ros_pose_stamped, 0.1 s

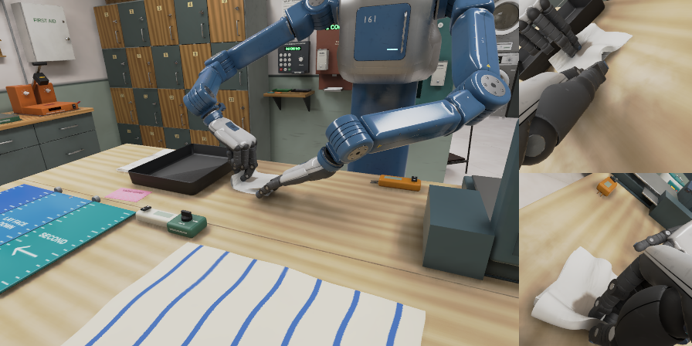R 627 -348 31, -1 0 -100, -1 100 0, 1, tips 22 52 178, 34 74 179, 9 76 179, -14 58 90, -30 56 82. L 726 -91 -16, 0 -2 -100, 33 94 -2, 42, tips 79 -147 105, 38 -204 137, 6 -217 144, -25 -206 138, -56 -174 120. Camera 1476 151 417, -83 -42 -37, -44 90 -4
right_pose: {position: {x: 0.6275, y: -0.3478, z: 0.0313}, orientation: {x: 0.003, y: -1.000, z: 0.000, w: 0.004}}
right_gripper: {position: 0.0013}
right_thumb: {thumb_x: 0.0218, thumb_y: 0.0523, thumb_z: 0.1783}
right_index: {index_x: 0.0342, index_y: 0.0740, index_z: 0.1790}
right_middle: {middle_x: 0.0088, middle_y: 0.0757, middle_z: 0.1795}
right_ring: {ring_x: -0.0137, ring_y: 0.0580, ring_z: 0.0904}
right_little: {little_x: -0.0300, little_y: 0.0558, little_z: 0.0818}
left_pose: {position: {x: 0.7262, y: -0.0914, z: -0.0161}, orientation: {x: -0.168, y: -0.986, z: 0.009, w: 0.001}}
left_gripper: {position: 0.0417}
left_thumb: {thumb_x: 0.0792, thumb_y: -0.1473, thumb_z: 0.1054}
left_index: {index_x: 0.0376, index_y: -0.2035, index_z: 0.1372}
left_middle: {middle_x: 0.0063, middle_y: -0.2172, middle_z: 0.1444}
left_ring: {ring_x: -0.0249, ring_y: -0.2059, ring_z: 0.1385}
left_little: {little_x: -0.0564, little_y: -0.1740, little_z: 0.1205}

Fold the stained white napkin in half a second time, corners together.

right_pose: {position: {x: 0.6260, y: -0.3498, z: 0.0309}, orientation: {x: 0.003, y: -1.000, z: 0.000, w: 0.003}}
right_gripper: {position: 0.0000}
right_thumb: {thumb_x: 0.0212, thumb_y: 0.0604, thumb_z: 0.1763}
right_index: {index_x: 0.0333, index_y: 0.0705, index_z: 0.1779}
right_middle: {middle_x: 0.0085, middle_y: 0.0722, middle_z: 0.1780}
right_ring: {ring_x: -0.0138, ring_y: 0.0580, ring_z: 0.0900}
right_little: {little_x: -0.0303, little_y: 0.0558, little_z: 0.0811}
left_pose: {position: {x: 0.7265, y: -0.0904, z: -0.0174}, orientation: {x: -0.168, y: -0.986, z: 0.001, w: 0.000}}
left_gripper: {position: 0.0401}
left_thumb: {thumb_x: 0.0794, thumb_y: -0.1473, thumb_z: 0.1055}
left_middle: {middle_x: 0.0054, middle_y: -0.2142, middle_z: 0.1484}
left_ring: {ring_x: -0.0249, ring_y: -0.2053, ring_z: 0.1379}
